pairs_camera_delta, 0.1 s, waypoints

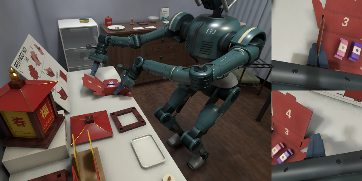R -250 -99 1005, -34 94 5, -82 -32 46, 0. L -108 9 918, -66 69 30, -18 -53 82, 1. Base. Camera 534, 2 -83 -55

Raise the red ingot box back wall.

R: position x=+12 y=-6 z=-6 rotation rx=-0.4 ry=-0.5 rz=-1.2 | L: position x=-2 y=+3 z=+3 rotation rx=+1.1 ry=-0.3 rz=-0.5 grip=-1 | base forward=+0 left=+0 turn_left=+0.0
